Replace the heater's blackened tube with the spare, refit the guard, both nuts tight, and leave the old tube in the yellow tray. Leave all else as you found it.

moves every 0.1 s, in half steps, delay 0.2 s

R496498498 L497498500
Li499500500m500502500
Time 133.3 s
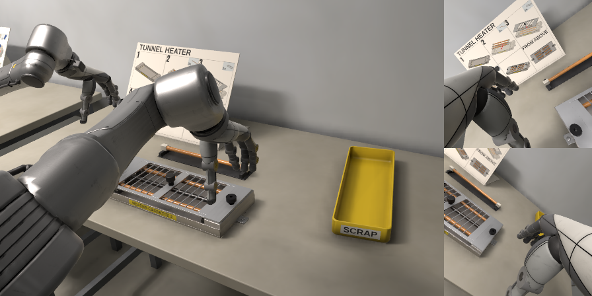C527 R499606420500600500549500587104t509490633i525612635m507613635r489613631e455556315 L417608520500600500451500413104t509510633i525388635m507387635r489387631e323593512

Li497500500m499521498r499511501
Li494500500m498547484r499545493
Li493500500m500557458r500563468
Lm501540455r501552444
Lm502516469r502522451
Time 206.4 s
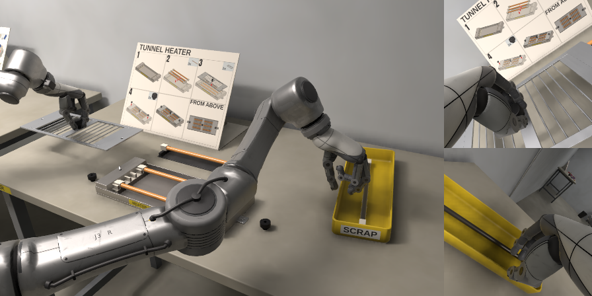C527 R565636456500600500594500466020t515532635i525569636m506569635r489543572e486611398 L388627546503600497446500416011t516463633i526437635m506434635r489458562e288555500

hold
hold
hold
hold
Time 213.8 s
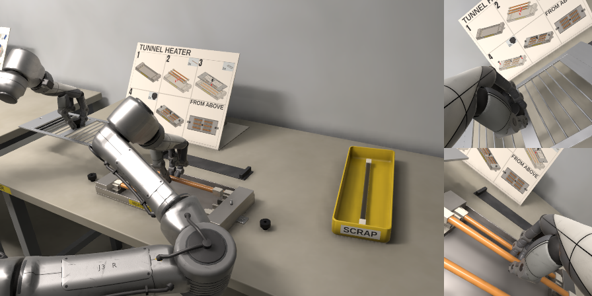C527 R464640481500600501554499584006t517540634i526562636m507562635r489547560e488626387 L388627546503600498446500416011t516463633i526437635m506434635r489458562e288555500

Rt503525490
R499496499r499497501
hold
Rr500497501
Rr501498501
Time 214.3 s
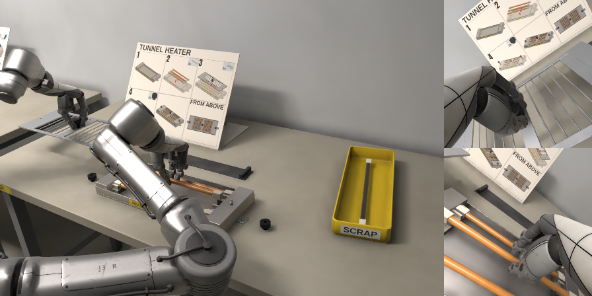C527 R464640481500600500554500584006t517540634i526562636m507562635r489543562e488626387 L388627546503600498446500416011t516463633i526437635m506434635r489458562e288555500

Rr501498501
Rr500498501
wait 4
R499500499
R499502499
R497502497
R497502497
hold
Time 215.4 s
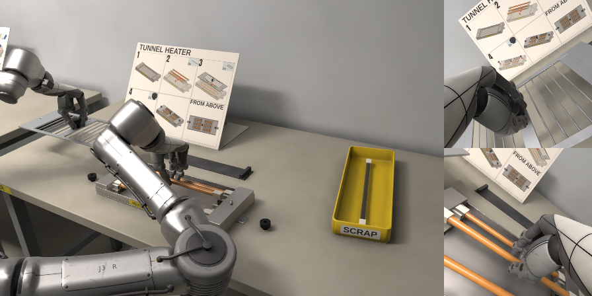C527 R464641481500600500554500584006t517540634i526562636m507562635r489541563e488627386 L388627546503600498446500416011t516463633i526437635m506434635r489458562e288555500

R499500499499500499500
R497502497
R497506497
R499510499
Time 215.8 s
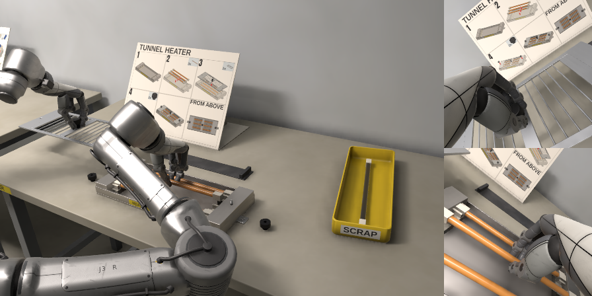C527 R464642481500600500554500584006t517540634i526562636m507562635r489541563e488627387 L388627546503600498446500416011t516463633i526437635m506434635r489458562e288555500

R499510499
R499510499
R497510497
R499510499
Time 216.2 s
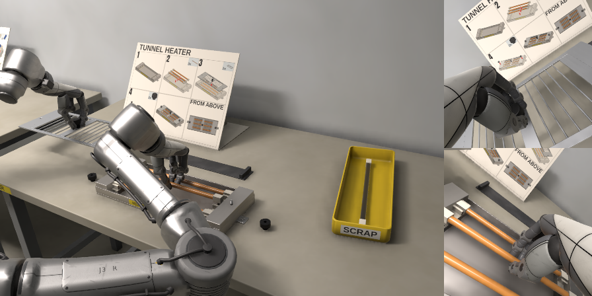C527 R464644481500600499554500584006t517540634i526562636m507562635r489541563e488628386 L388627546503600498446500416011t516463633i526437635m506434635r489458562e288555500

R499508499
R499506499
R496504498
hold
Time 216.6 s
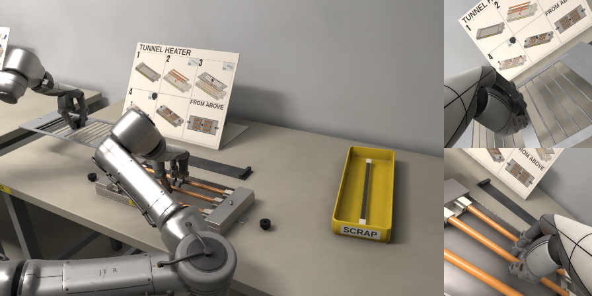C527 R464647481500600499554500584006t517540634i526562636m507562635r489541563e488630385 L388627546503600498446500416011t516463633i526437635m506434635r489458562e288555500

hold
hold
hold
R499500499t504519493i498490496m499491495
Rt501506498i499497499m500497499
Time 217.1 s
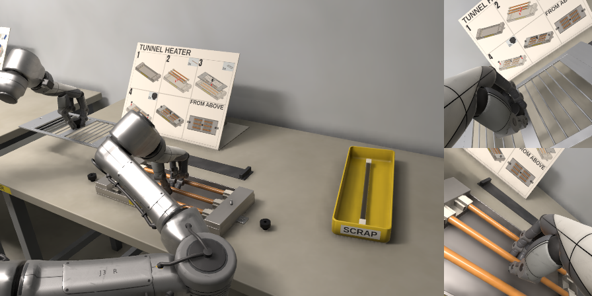C527 R464647481500600499554500584006t517540634i526562636m507562635r489541563e488630385 L388627546503600498446500416011t516463633i526437635m506434635r489458562e288555500

Rt500499500i500501500m500501500
hold
Ri500501500m500501500
Rt500500499i500501500m500501500
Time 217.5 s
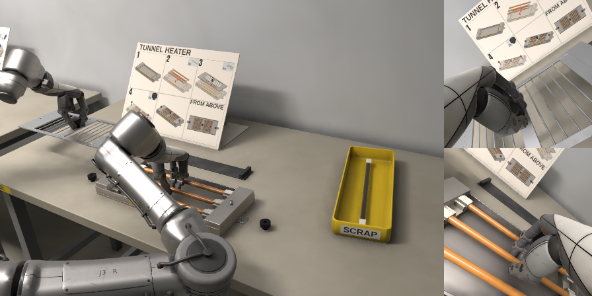C527 R464647481500600499554500584010t516537634i526563636m507564635r489541563e488630385 L388627546503600498446500416011t516463633i526437635m506434635r489458562e288555500

Rt500498500i500503500m500503500
Rt499494500i500506500m500505500r500501503
Ri500505500r500501505
R499494499t500497500r500502506
R499480499r500501505
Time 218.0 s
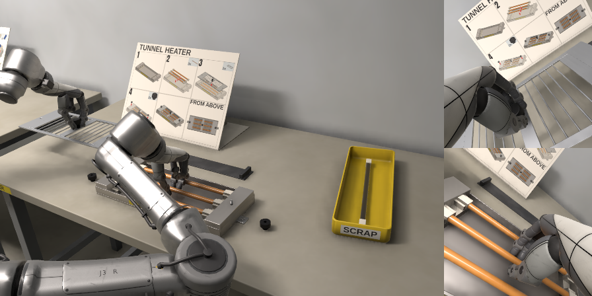C527 R464647481500600499554500584020t515532634i526569636m507568635r489542567e488630385 L388627546503600498446500416011t516463633i526437635m506434635r489458562e288555500

R500462497r500501503 L502496496
R503440495 L520498480
R513426488501500501500i500499500 L542498460
R540442470 L563498438e561490494
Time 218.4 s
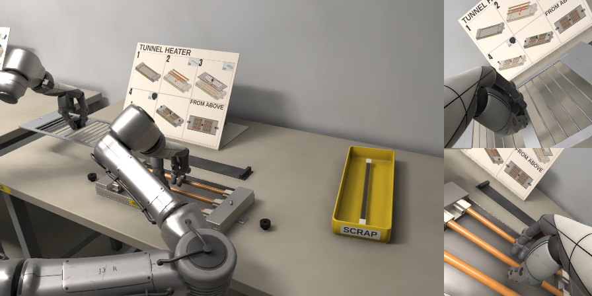C527 R464641480500600499554500584021t516532634i526569636m507569635r489543571e488626386 L389627545504600497446500416011t516463633i526437635m506434635r489458562e289555500

R569468452 L576496429e574486490
R586488440r500500501 L582498424e582488486
R588496440 L581498425e583492485
R585498443 L578500425e583496482
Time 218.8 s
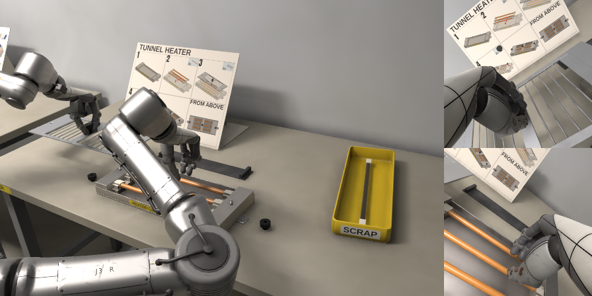C527 R477633472500600500554500584020t516532634i526569636m507569635r489543571e491621375 L404627532503600498446500416011t516463633i526437635m506434635r489458562e302552498

R584496441 L579498427e585498478
R584496441 L579498427e587500474
R584498441 L579498427e585502469
R584498441 L578498425e585506467
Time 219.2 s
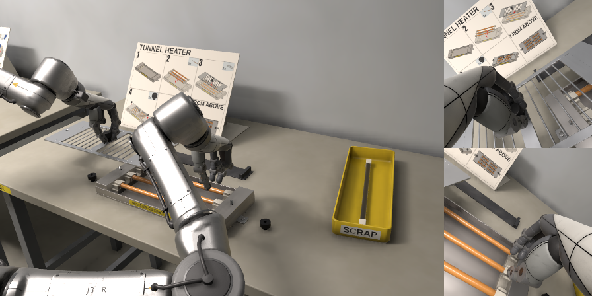C527 R495633461499600500554500584020t516532634i526568636m507569635r489543572e492618358 L421628517503600498446500416011t516463633i526437635m506434635r489458562e319551493

R580498442 L576498426503500500500e587508463
R571496450 L578498425e586512458
R559496458 L578498428e586514455
R546498467 L579498427e583520452
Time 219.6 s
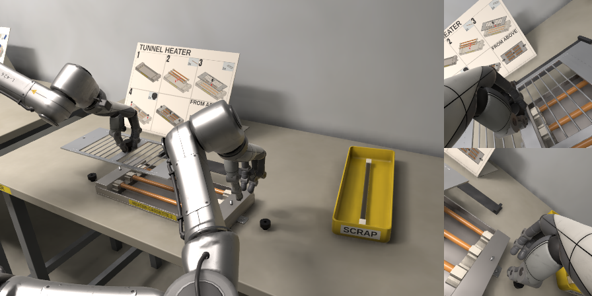C527 R514633449499600500554500584020t516532634i526568636m507569635r489543572e490614346 L440628500502600498446500416011t516463633i526437635m506434635r489458562e336551486

R533496476 L578498428e582522448
R516498485 L575500428e578526446
R503496495 L569502436e574528448
L554514449
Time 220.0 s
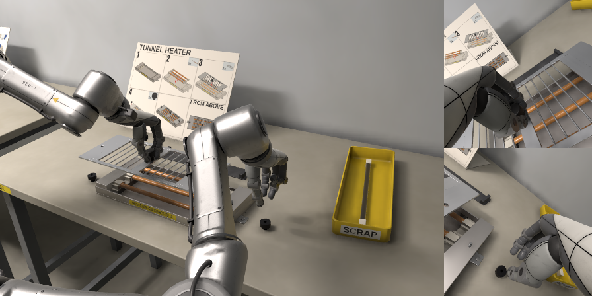C527 R520633445499600500554500584020t516532634i526568636m507569635r489543572e489612342 L457629486502600498446500416011t516463633i526437635m506434635r489458562e352555475

L536528465
L515532484
L502526496
L496514498
